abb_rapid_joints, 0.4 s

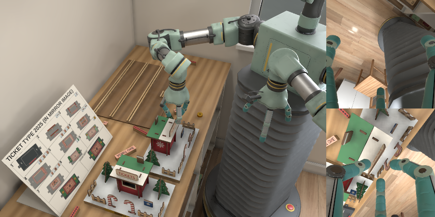R joints 76 44 -69 116 -142 132 82, 441 -208 208, -1 0 -100, -49 87 0, 39, tips 0 -28 147, 24 14 146, -24 14 147. L joints 99 27 -74 134 -112 122 -22, 310 90 317, 0 0 -100, 0 -100 0, 142, tips 0 82 147, 71 -41 147, -71 -41 147. Torso joints 396. Base. Camera 1062 436 1053, -48 -56 -67, -76 65 0
T_ROB_R: MoveAbsJ [75.9,43.9,-69.5,115.9,-142.2,131.6,82.1], vmax, fine, tool0;
T_ROB_R: g_MoveTo 39.3;
T_ROB_R: Set_thumb [0.0,-28.4,146.8];
T_ROB_R: Set_index [23.6,13.8,146.4];
T_ROB_R: Set_middle [-23.5,13.7,146.9];
T_ROB_L: MoveAbsJ [99.5,26.9,-74.0,134.5,-111.6,121.7,-21.7], vmax, fine, tool0;
T_ROB_L: g_MoveTo 142.1;
T_ROB_L: Set_thumb [0.0,82.0,146.6];
T_ROB_L: Set_index [71.1,-41.0,146.5];
T_ROB_L: Set_middle [-71.1,-41.0,146.5];
Set_torso [396.3];
Set_base [0.0,0.0,0.0];

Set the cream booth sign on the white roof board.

T_ROB_R: MoveAbsJ [82.2,46.9,-66.8,127.2,-134.8,137.3,88.9], vmax, fine, tool0;
T_ROB_R: g_MoveTo 50.2;
T_ROB_R: Set_thumb [0.0,-32.8,146.7];
T_ROB_R: Set_index [28.8,16.9,146.3];
T_ROB_R: Set_middle [-28.6,16.8,146.9];
T_ROB_L: MoveAbsJ [99.4,27.0,-74.1,134.5,-111.7,121.7,-21.7], vmax, fine, tool0;
Set_base [-0.2,-0.1,0.0];
